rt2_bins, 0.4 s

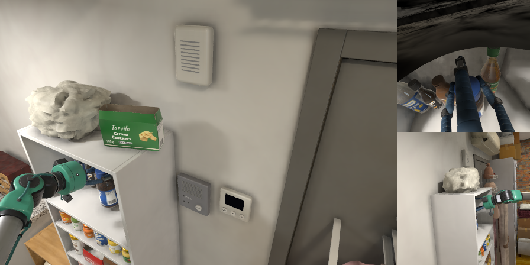R 564 208 189, 96 0 -28, 14 -86 48, 74. Camera 52 -485 765, 76 44 -48, 50 -87 0

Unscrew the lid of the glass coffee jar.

0 96 155 124 129 143 129 138
